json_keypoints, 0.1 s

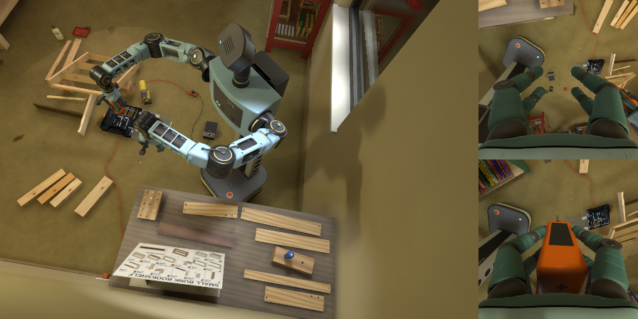R 472 -437 232, 0 -2 -100, 34 -94 2, 34, tips 19 -23 130, 19 27 131, -19 25 131, -19 -25 131. L 456 -79 346, -1 -15 -99, 57 -81 12, 40, tips 19 26 132, 19 -30 132, -19 -30 132, -19 30 132. Base. Camera 577 520 1441, -31 -27 -91, -78 63 8
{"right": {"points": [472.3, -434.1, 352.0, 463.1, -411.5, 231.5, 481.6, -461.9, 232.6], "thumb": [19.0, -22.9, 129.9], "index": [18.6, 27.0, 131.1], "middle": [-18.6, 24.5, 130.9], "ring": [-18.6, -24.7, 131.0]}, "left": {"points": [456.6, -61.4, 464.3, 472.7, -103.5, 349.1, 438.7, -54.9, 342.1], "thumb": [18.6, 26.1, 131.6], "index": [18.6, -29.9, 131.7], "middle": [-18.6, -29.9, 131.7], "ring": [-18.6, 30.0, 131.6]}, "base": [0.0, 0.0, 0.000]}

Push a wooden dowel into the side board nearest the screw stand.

{"right": {"points": [472.3, -433.9, 353.0, 465.7, -418.2, 232.6, 479.0, -454.7, 233.4], "thumb": [18.0, 15.3, 109.8], "index": [19.6, -30.0, 80.1], "middle": [-17.6, -30.2, 82.9], "ring": [-17.6, 30.5, 82.0]}, "left": {"points": [477.6, -39.4, 412.7, 491.8, -76.9, 297.8, 461.9, -48.9, 292.4], "thumb": [18.6, 20.1, 130.6], "index": [18.6, -16.9, 130.7], "middle": [-18.6, -16.9, 130.7], "ring": [-18.6, 17.0, 130.6]}, "base": [-0.1, -0.1, -0.001]}
